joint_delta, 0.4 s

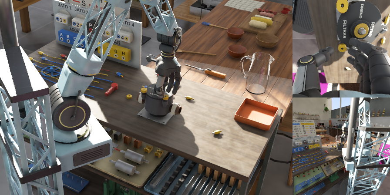R joints 7 22 27 123 -16 38 3, 562 142 992, 0 0 -100, 89 46 0, 39, tips 0 -32 176, 30 30 178, 0 30 178, -30 30 178. Torso joints 519. Base. Camera -321 -1158 2010, 43 71 -56, 87 -50 4

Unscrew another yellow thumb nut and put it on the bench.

R399487386499564493893501t500500500i500500500m500501500r500499500 B500500500
